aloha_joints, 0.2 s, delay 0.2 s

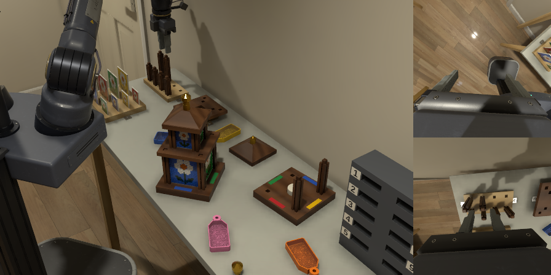R joints -23 69 -54 56 31 70 23, 634 -197 154, 0 0 -100, -61 -79 0, 36. L joints 6 8 -10 93 -19 74 -12, 401 383 334, 0 0 -100, 0 -100 0, 110. Torso joints 579. Base. Camera -901 -953 885, 77 30 -56, 34 -94 -4
[0.106, 0.132, -0.180, 1.630, -0.324, 1.295, -0.208, 1.00, -0.408, 1.200, -0.943, 0.976, 0.545, 1.214, 0.402, 0.33, 0.579, 0.000, 0.000, 0.000]

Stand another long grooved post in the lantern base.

[0.106, 0.132, -0.180, 1.629, -0.324, 1.295, -0.208, 1.00, -0.405, 1.203, -0.938, 0.986, 0.547, 1.197, 0.395, 0.33, 0.579, 0.000, 0.000, 0.000]
